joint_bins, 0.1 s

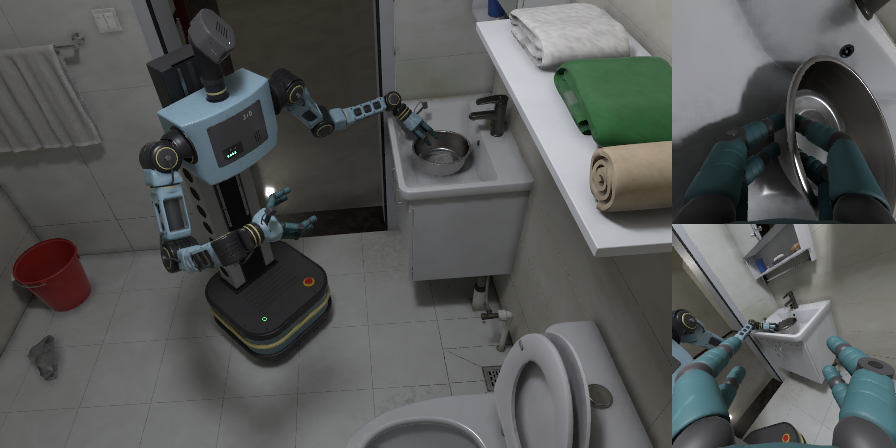R joints 24 21 -2 106 104 -88 64, 453 -84 984, -1 99 -14, 91 -5 -41, 88, tips 19 -52 131, 19 53 132, -19 53 132, -19 -53 132. L joints -12 28 67 70 64 -61 73, 296 729 679, 72 24 -65, 65 -55 52, 0, tips 18 10 130, 19 -4 129, -19 -10 130, -19 6 128. Torso joints 580. Camera 1271 -660 1861, -55 47 -69, 72 69 -10

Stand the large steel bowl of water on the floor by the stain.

128 128 128 128 128 128 128 157 128 130 128 128 125 128 128 125 128 128 131 128 129 125 126 133 125 129 132 0 128 128 128 128 128 128 128 128 128 128 128 128 128
